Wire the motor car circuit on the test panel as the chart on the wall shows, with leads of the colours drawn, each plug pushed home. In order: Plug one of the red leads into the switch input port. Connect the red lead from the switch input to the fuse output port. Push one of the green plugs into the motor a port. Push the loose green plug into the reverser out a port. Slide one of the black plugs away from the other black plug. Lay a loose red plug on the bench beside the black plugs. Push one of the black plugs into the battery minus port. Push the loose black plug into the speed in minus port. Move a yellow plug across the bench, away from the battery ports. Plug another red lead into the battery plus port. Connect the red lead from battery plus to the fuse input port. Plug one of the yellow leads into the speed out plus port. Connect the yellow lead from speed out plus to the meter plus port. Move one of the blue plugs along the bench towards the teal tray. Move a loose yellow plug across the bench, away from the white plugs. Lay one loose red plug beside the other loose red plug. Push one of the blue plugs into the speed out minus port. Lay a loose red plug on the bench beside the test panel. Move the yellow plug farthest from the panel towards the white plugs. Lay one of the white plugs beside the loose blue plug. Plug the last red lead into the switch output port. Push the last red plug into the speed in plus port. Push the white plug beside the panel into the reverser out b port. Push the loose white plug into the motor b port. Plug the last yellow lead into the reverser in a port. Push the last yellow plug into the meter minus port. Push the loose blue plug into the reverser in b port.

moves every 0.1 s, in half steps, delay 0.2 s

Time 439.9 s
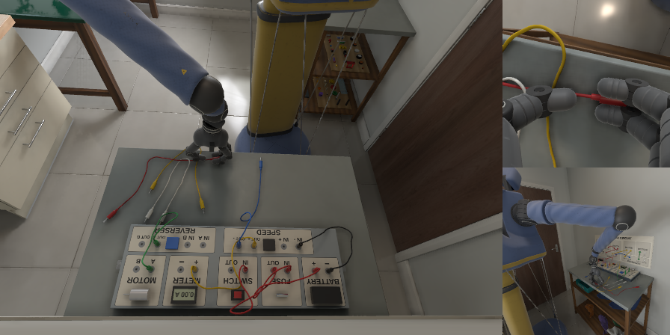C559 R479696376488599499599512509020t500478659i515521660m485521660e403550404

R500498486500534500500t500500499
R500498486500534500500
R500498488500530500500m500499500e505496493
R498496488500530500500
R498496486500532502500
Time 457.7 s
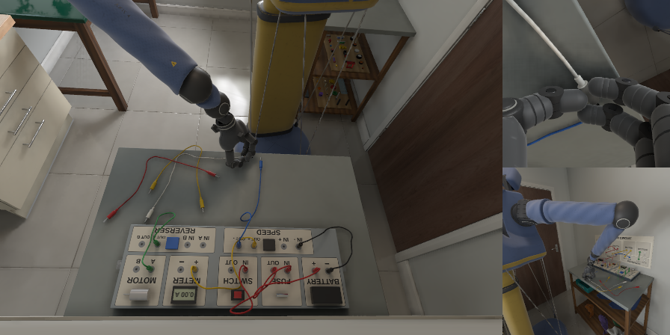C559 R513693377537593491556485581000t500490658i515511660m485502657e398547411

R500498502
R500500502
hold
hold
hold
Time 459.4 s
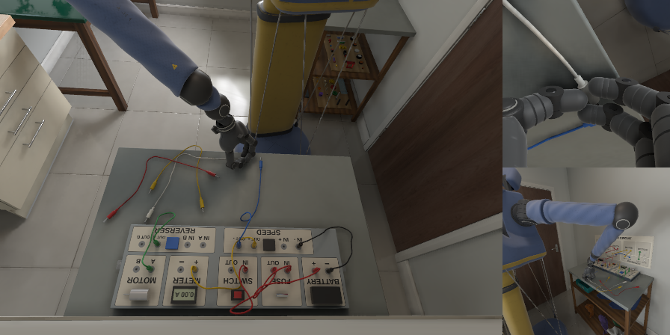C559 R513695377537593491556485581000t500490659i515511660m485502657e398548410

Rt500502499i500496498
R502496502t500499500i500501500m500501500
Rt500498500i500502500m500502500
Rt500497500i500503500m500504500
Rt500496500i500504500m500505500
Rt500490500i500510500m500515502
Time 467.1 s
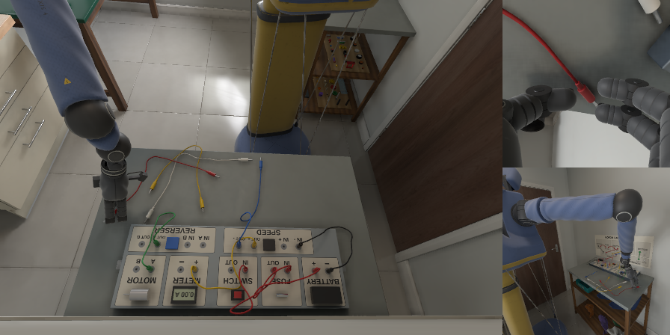C559 R411692325474593473537484409020t500478659i515521660m485521660e391539421

R494502497
R494502497
R494502499
R496504499
R498506500
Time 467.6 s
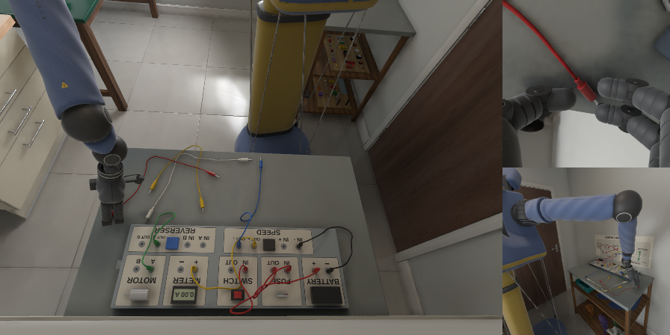C559 R409693323473593473537484409020t500478659i515521660m485521660e392540420

R498508500
R498506500
R498506500
R502496502
hold
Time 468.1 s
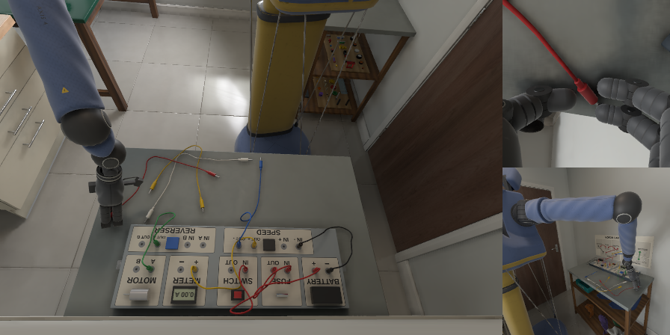C559 R407696322473593473537484409020t500478659i515521660m485521660e392541419

hold
R502496502
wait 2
Rt500504500i500495500m500495500
hold
R502498502t500504500i500495500
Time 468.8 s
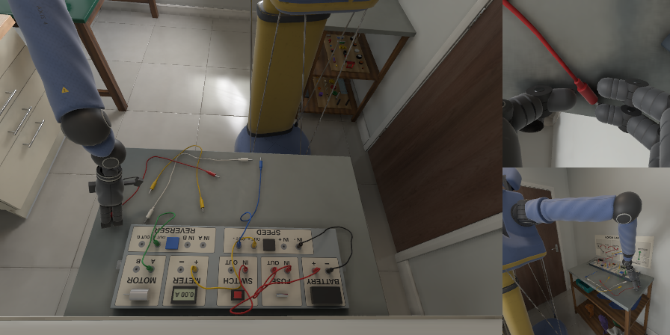C559 R407696322473593473537484409020t500478659i515521660m485521660e392541419

Rt500503500i500495500m500495500
Rt500503500i500495500m500495500
Rt500504500i500495500m500495500
Rt500504500i500495500m500495500
Rt500504500i500496501m500495500
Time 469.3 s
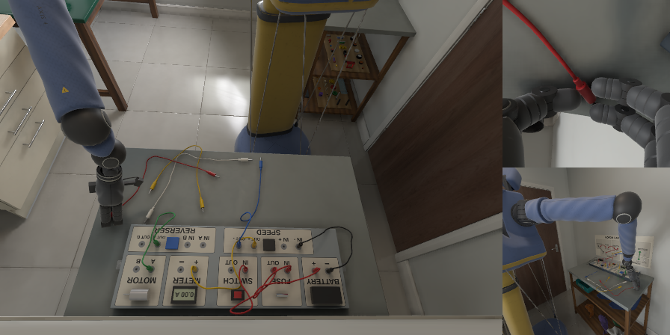C559 R408696322474593473537484409008t500484659i515514660m485514660e392541419

Rt500500499i500500501m500499500
Rt500503497i500497499m500499499
Rt500507494i500494496m500497497
Rt500508495i500493496m500495496
Ri500492496
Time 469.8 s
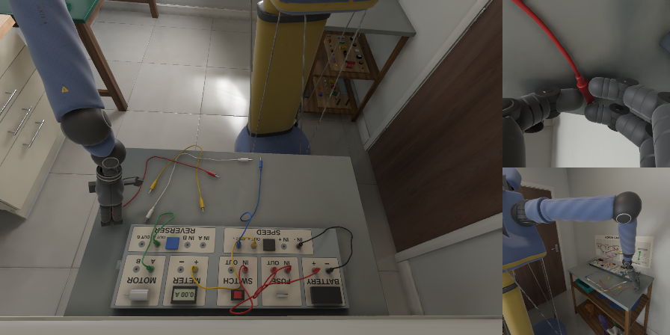C559 R408696322474593473537484409002t500486659i515512660m485509660e392541419

Rt500508496i500491496m500497499
R501496504i500490496m500499501
R501488504t500508495
R503480504t500508496i500489495m500500501
R505470505t500505497i500491496m500499500
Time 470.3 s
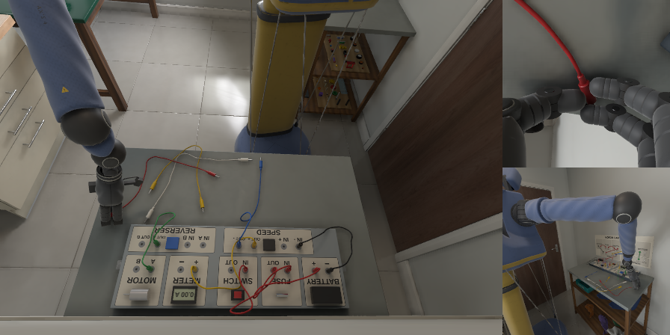C559 R408696322474593473537484409000t500488658i515512660m485505657e392541419

R505464507
R505456507
R505460507
R502478502t500505497i500492496m500501500
R500492502
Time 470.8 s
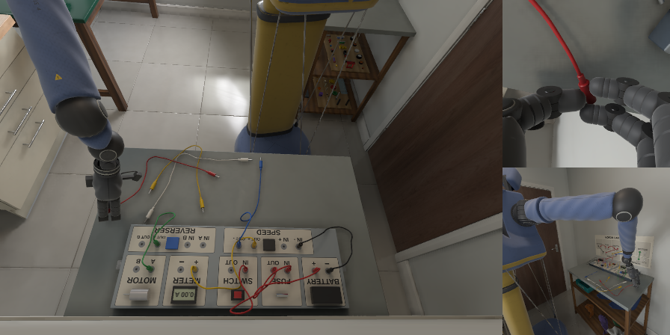C559 R408688324474593473537484409000t500488659i515512660m485504657e390539423

Rt500503498i500493496m500502501
Rt500504498m500501501
Rt500505497i500492496m500499500
hold
hold
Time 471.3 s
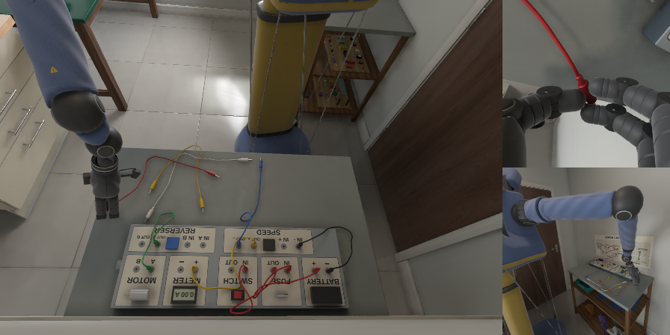C559 R408686324473593473537484409000t500488659i515511660m485505658e389538424

hold
R506466503500498500500
R510434503502494502500
R510418503505478509500t500506497i500492495
R512414502508460513500t500507496i500491494m500499499
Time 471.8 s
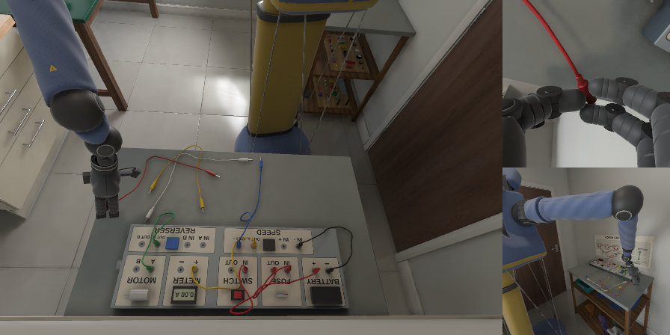C559 R409683324474593473538484409000t500488659i515511660m485504657e389537426

R514414502510450517500i500490494m500498499
R516418500510448519500t500508496
R520422499511446522500
R525428497511446522500
R531434494511446522500
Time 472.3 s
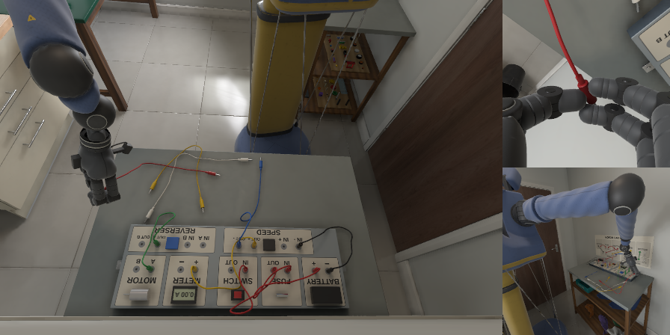C559 R412660324473591468570496428000t500489658i515511660m485503657e385533436

R539442491513446524500
R548452488513448524500
R554460485511448524500e510490469
R559472483511448526500e513490461
R561478482513446526500e516492456
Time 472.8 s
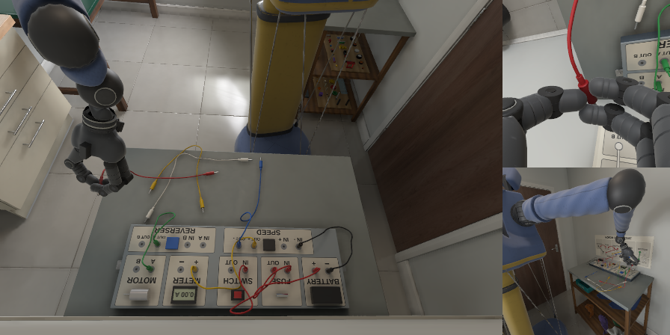C559 R421644321471588463594520474000t500489659i515512660m485503657e384531436

R561486484513448526500t500507496i500489493
R561490484513448526500
R561494484513448528500
R561496482513450528500
R561498482513450528500
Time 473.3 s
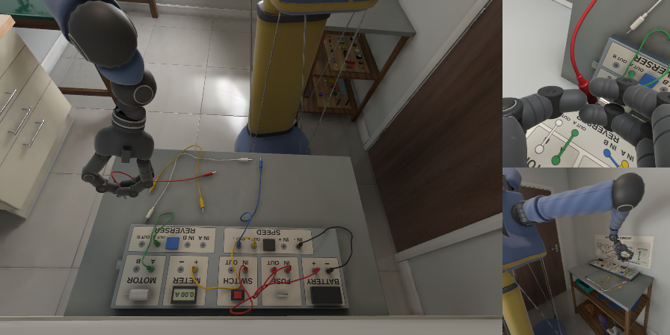C559 R437639316469585458587543525000t500489659i515512660m485503657e389529424

R561498484513450528500e525496451
R561498484512450530500e531492448
R561498482512450530500e531492446
R561502482512452530500
R561504482512452532500
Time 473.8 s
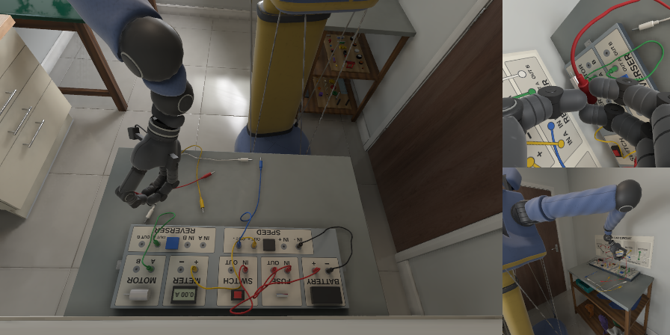C559 R453639310468582453549557566000t500489659i515512660m485503657e397528409

R561506482514452532500
R563508480514452532500
R565510478512452534500e550496438
R564512476512454534500
R564514472514456534500
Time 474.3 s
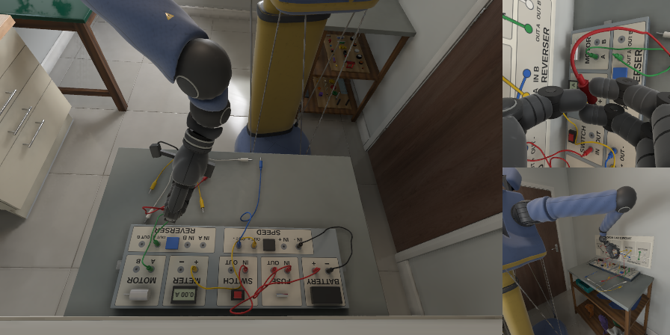C559 R470642304467578447495554584000t500489659i515512660m485503657e409527392

R562520470514456534500
R555530461514456534500t500506496i500488492
R547538452514456534500
R533548446512460532500e552514456
R523558445511468526500e551520464
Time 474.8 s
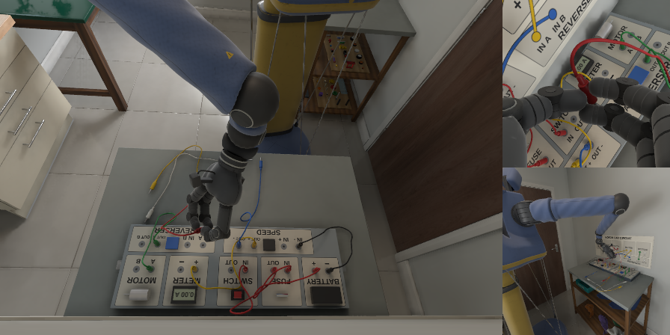C559 R486648295465574443444533576000t500489659i515512660m485503657e427527375

R522568456504482515500e547532468
R524572473499492504500
R518564488
R508548499e506544501
R501526504e497530506
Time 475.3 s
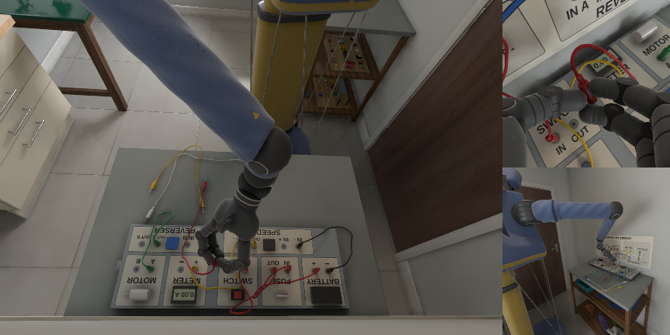C559 R494666281465572440422513562000t500489659i515511660m485503657e442534364

Re491514507
Rt500505498i500489493m500500499
R504496502t500502499i500491494m500502501
Rt500501500i500493496m500503502
hold
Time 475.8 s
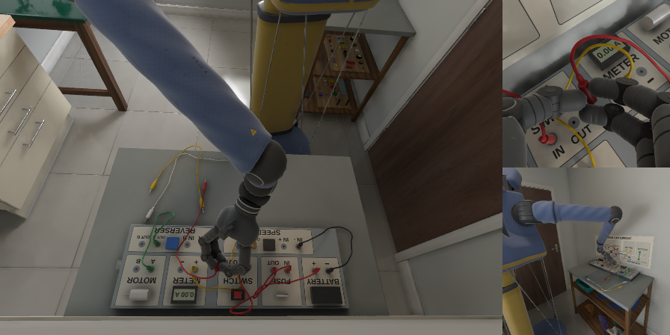C559 R495673281465572439422514562000t500489659i515511660m485503657e443540364

Rt500502499i500492495m500501501
R502504500t500504498i500491494m500499499
R506518497498500502500
R513532494496500503500
R519536492496500503500t500503499i500492495m500501501
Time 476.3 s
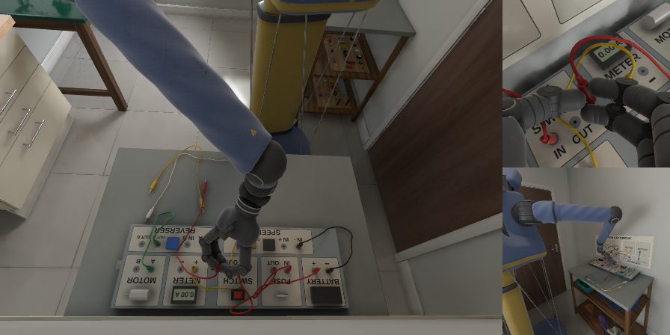C559 R495674280465572439422515561000t500488659i515511660m485505658e443540364

R525530493t500505497i500494498m500500501
R531518498i500495498m500501501
R532506502i500494497m500499500
R528502504t500506496i500493497
R518500504t500507495i500492496m500498499
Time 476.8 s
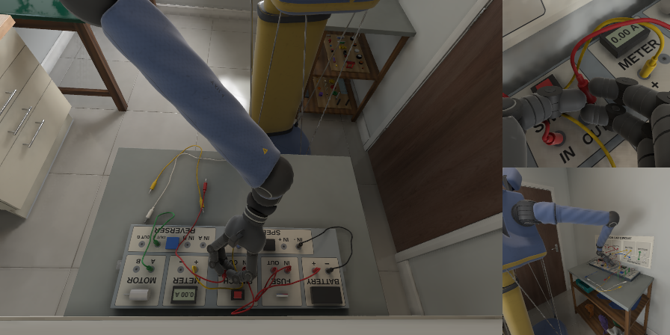C559 R500683278464570438422515561000t500488659i515511661m485505658e451547360

R510498503t500508495i500491496m500497499
Rt500509494i500490495
Rt500510494m500497499
Ri500489495
hold
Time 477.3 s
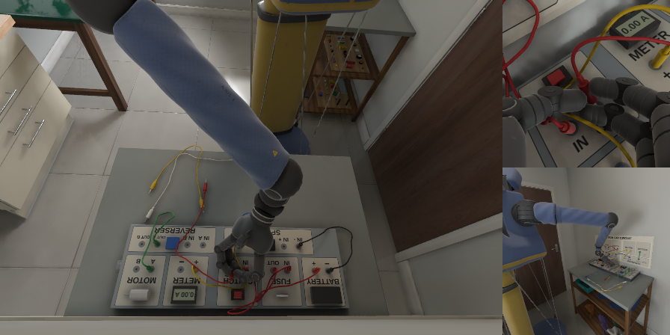C559 R504683278464570438422515561000t500489659i515511661m485503657e454548359

R501498504
R500502502
R500504502
R502502502
R502502502
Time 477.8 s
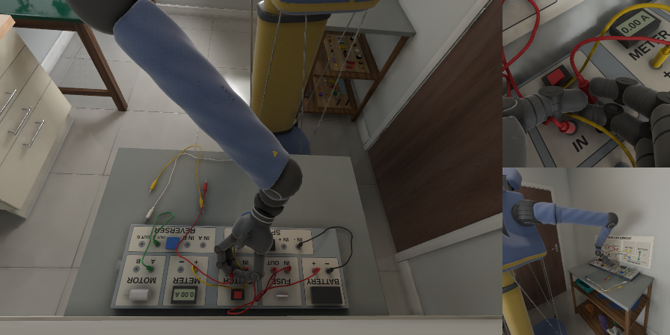C559 R504684278464570438422515561000t500490659i515511661m485502657e454548359

R502504502
R502496502
R501494504
hold
hold
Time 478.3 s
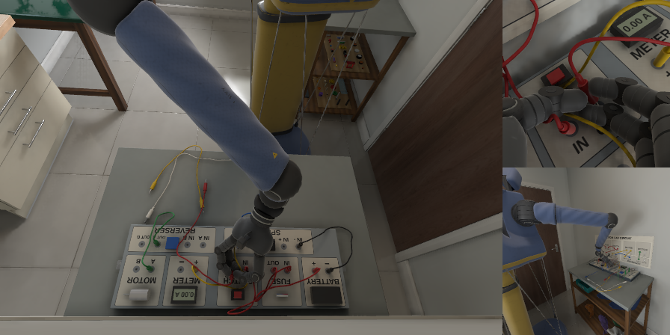C559 R504685277464570438422515561000t500490659i515511661m485502657e454549359

hold
hold
R500496502500500500500t500508495i500490495
R498494502506500497500t500504497i500493497m500501501
R498492500513502492500t500505497
R498496498511502493500t500506496i500492496
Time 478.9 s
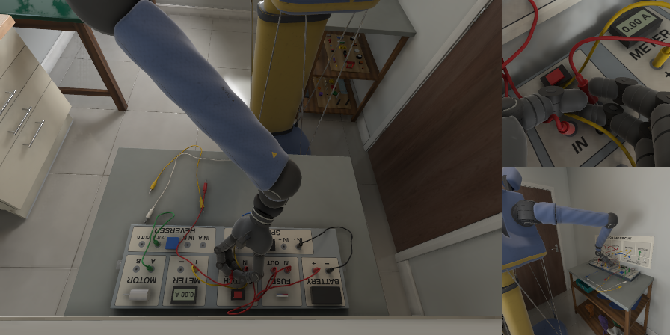C559 R504684278465570438422514561000t500490659i515511661m485502657e454549359

R498500500t500507496i500491496m500499500
R500502502
R502500502
R502502502t500508495m500499499
R502504502t500509494i500490495m500498499
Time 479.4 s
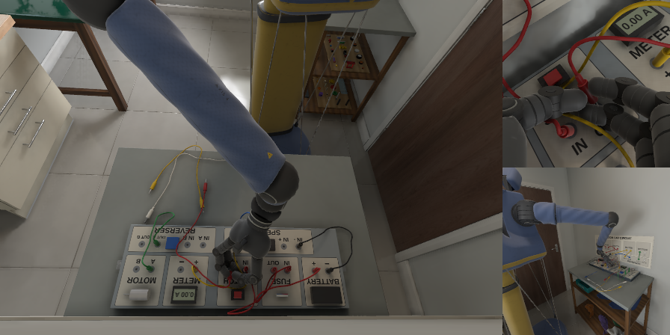C559 R503685277467575443423513563000t500489659i515511661m485502658e452547359

R502496502t500510494m500497499
Ri500489495
hold
Ri500489494
hold
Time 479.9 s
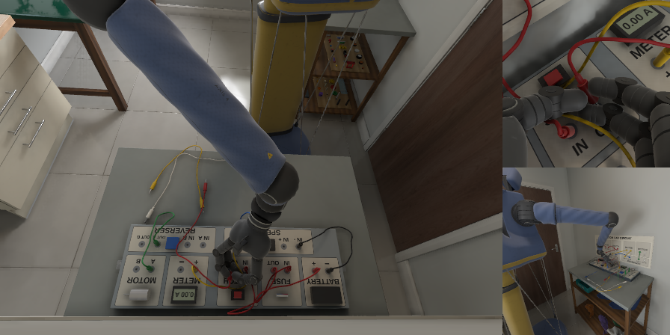C559 R503685277467575443423513563000t500490659i515511661m485502657e452547359

hold
R503498506i500489495
R503498508500500498500t500508496i500491496m500499500
R503496508503504494500
R503494508505508491500t500509494i500490495m500499499
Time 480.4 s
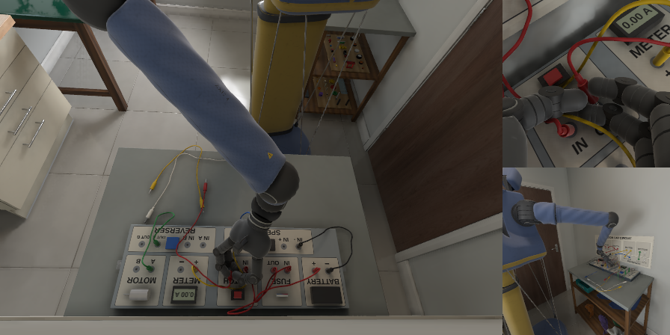C559 R503685277467575443423513563000t500490659i515511661m485502658e452547359

R501494508506508489500t500508495i500491495m500499499
R501492508506510487500
R503492510507510489500t500506496i500492496
R503492510507510489500t500505496m500500501
R503494510506510489500
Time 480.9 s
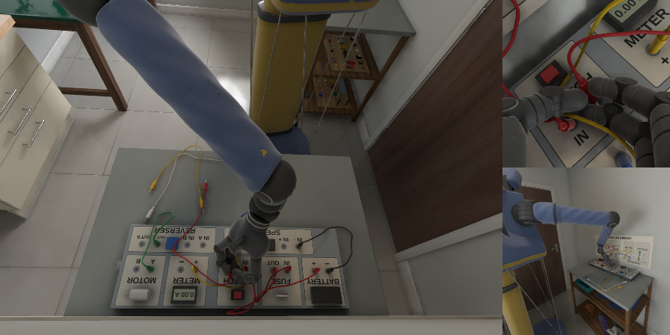C559 R504684279471581450430517569000t500490660i515511662m485502658e449547361

R503494510506510489500t500506496
R503496510507508489500t500507496i500491496m500499500
R503496510507508489500t500508495i500491495m500498499
R503496508503506492500
hold
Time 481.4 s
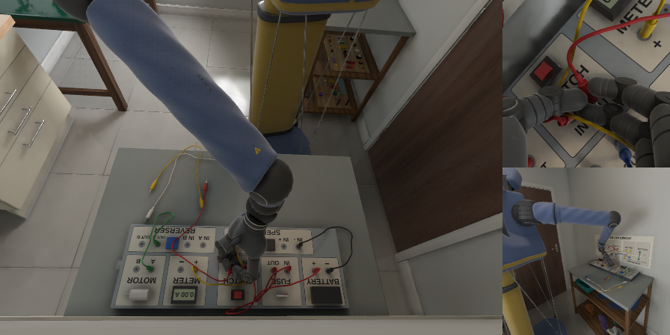C559 R504684282475587458438519576000t500489660i515511662m485502658e446547363

hold
hold
Rt500507496i500492496m500500499
Rt500506496m500501500
R499494504
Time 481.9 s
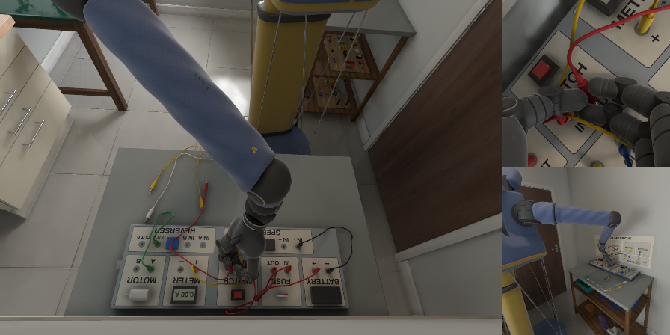C559 R504684282476588459440520578000t500489660i515511662m485502658e445547364

hold
Rt500507496m500499500
Rt500508495i500491495m500498499
hold
hold
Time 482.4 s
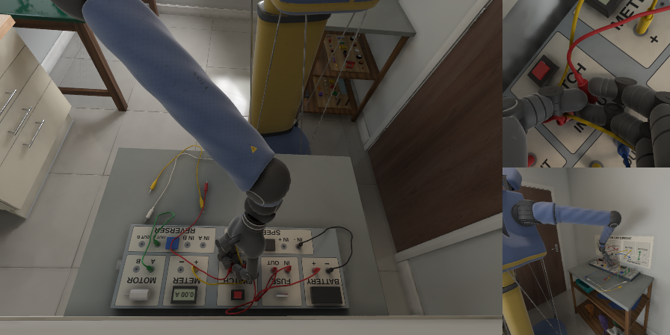C559 R504684282476588459440520578000t500489660i515511662m485503658e444547364

R502490502496496503500
R502484502493492509500t500507496i500492496m500499500
R502488498488488517500t500506496m500501500
R503494494483486520500
R505498493483486520500t500507496m500499500
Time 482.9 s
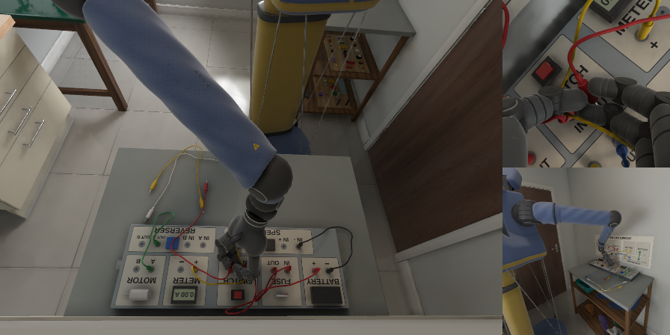C559 R504682282474585455436520574000t500489660i515511662m485502658e445546364

R505500495485488520500t500508495i500491495m500498499
R503500494488490519500t500509495i500490495
R501500494490490517500t500510494m500497499
R503500494491494511500t500510493i500489494m500496498
R503498494493496507500t500511493i500488494
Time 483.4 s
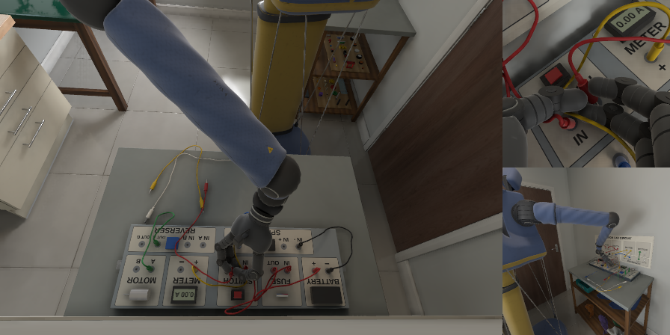C559 R504683279466573441425517564000t500490660i515511662m485502658e450548360

Rt500509494i500489495m500498499
Rt500506496i500491496m500501500
R502498502i500492496
hold
hold
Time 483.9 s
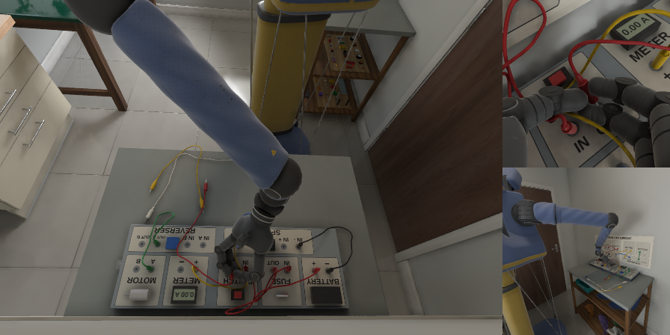C559 R504683278465569437422516561000t500490660i515511662m485502658e453549359

Rm500499500
Rt500508495i500491495m500498499
Ri500490495
R502500502
R502504500t500506496i500492496m500500501
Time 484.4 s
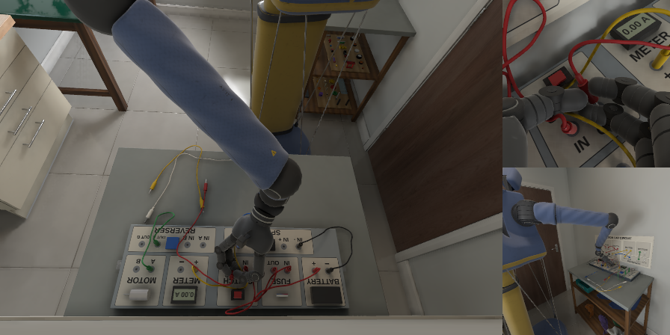C559 R504683278465569437422516561000t500490660i515511662m485502658e453549359

R502504500e511502495
R502502502
R502502502t500507496i500491496m500499500
R502502502t500508495i500490495m500498499
R502504502
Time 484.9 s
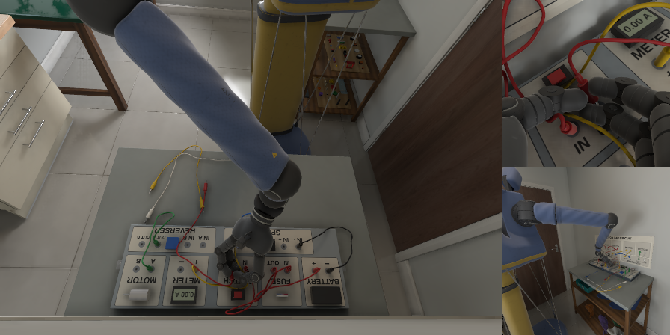C559 R504685277465569437422516561000t500490660i515511662m485502658e454549359

R502496502t500510493i500489494m500497498
hold
hold
hold
hold
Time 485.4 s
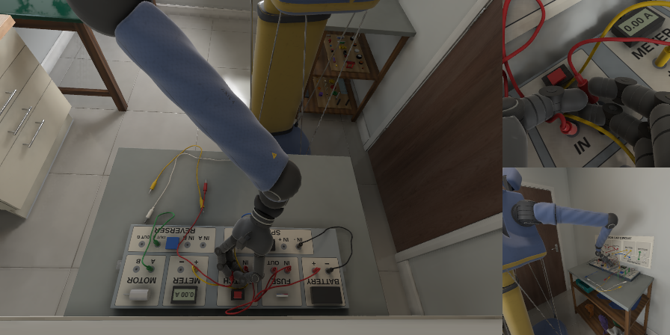C559 R504685277465569437422515561000t500490660i515511662m485502658e454549359

hold
R501498504500502502500t500507496i500492496m500500499
Rt500506496m500501500
R501496506504504497500
R501494508507506491500t500507496i500491496m500499500
R501494510510508487500t500508495i500490495m500498499
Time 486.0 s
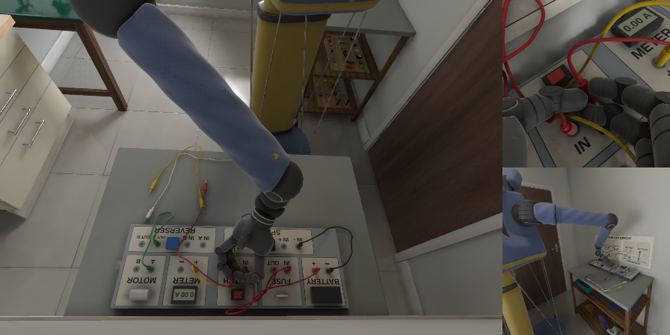C559 R504685277464570438423515562000t500490660i515511662m485503658e455550358

R501494510510508487500t500509494m500497499
R501494510509508489500t500510493i500489494m500497498
R502494512509508489500t500511492i500488493m500496498
R502494512510510487500
R501492508508510487500t500508495i500490495m500499500
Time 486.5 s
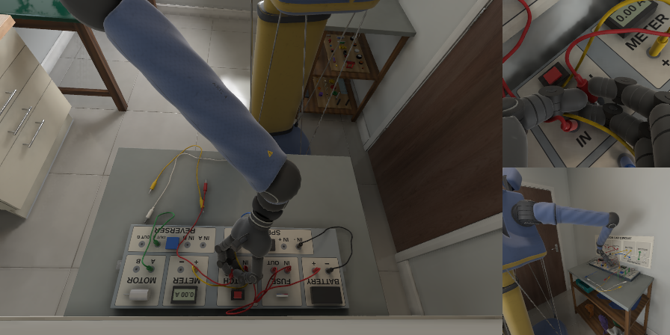C559 R504684279468578447429517569000t500490660i515511662m485502658e451548360

R499494508508508487500t500506496i500492496m500501500
R499496510510508487500
R501496510510508487500
R503496508507506489500
R501496506
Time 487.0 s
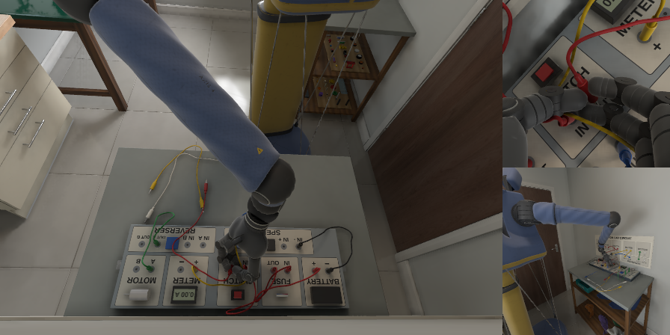C559 R504684281474586456438519576000t500489660i515511662m485502658e446548363

R501494504502502498500
hold
R502496502
hold
hold
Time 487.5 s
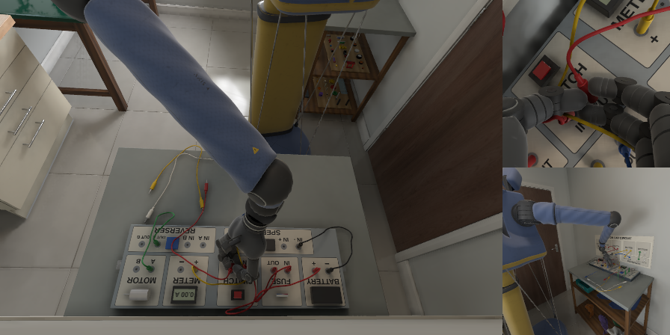C559 R504684282476588460441519578000t500489660i515511662m485503658e445547363

hold
hold
R501490504493496505500
R502486502489492511500
R502488500486488516500
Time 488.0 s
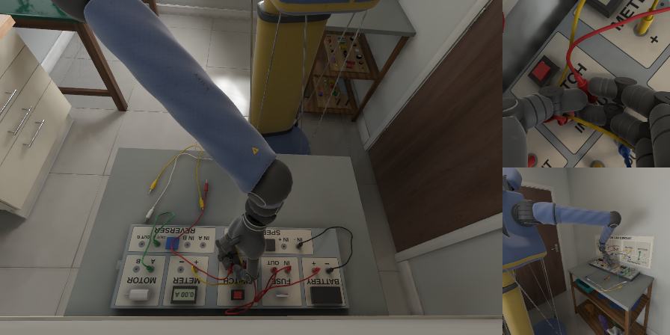C559 R504684282476588459440519578000t500489660i515511662m485503658e445547363

R504492497483486520500
R505496495483486522500t500507496m500499500
R505498495483488522500t500508495i500491495m500498499
R505500495485490520500t500509494i500490495
R505500495488490517500t500510493i500489494m500497498
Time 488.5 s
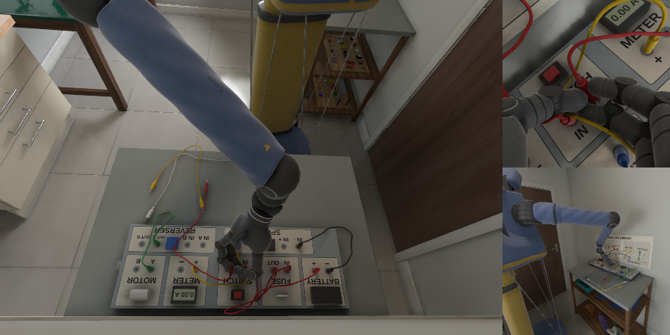C559 R504682280467577445429518568000t500489660i515511662m485502658e448548362

R503500494490494513500t500511493i500488494m500496498e526506487
R501498496493496509500
R502498498i500489494m500497499
Rt500507495i500491495m500499500
Rt500506496i500492496m500501500
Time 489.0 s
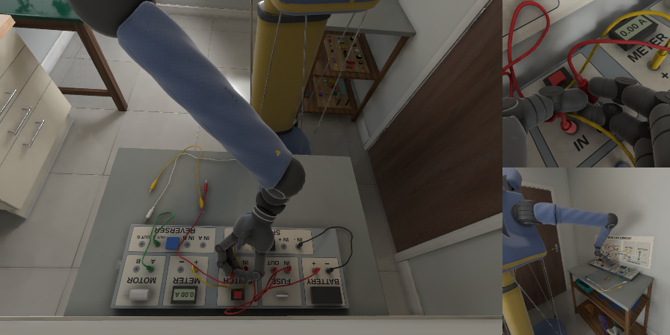C559 R504683278463567436422515561000t500490660i515511662m485501658e455549358

hold
hold
R504500501
R502506500
R502506500
R500504502
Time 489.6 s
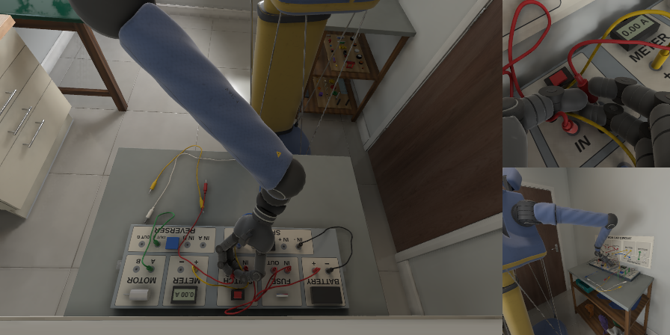C559 R505683278463567436422515561000t500490660i515511662m485503658e455550358

R500502502
R500502502
R502502502
R502502502
R502496502t500507496i500491496m500499500
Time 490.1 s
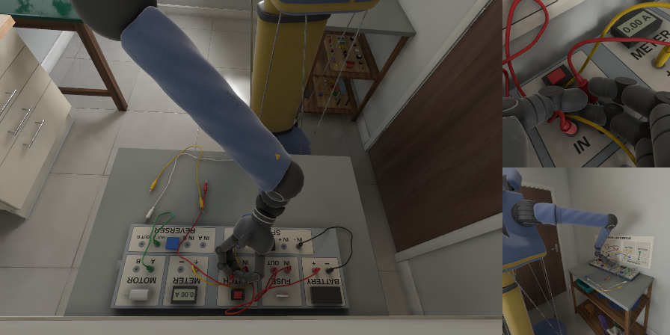C559 R504685277463567436422515561000t500490660i515511662m485503658e456551358

Rt500508495i500491495m500498499
hold
hold
hold
hold
Rt500507496i500491496m500499500
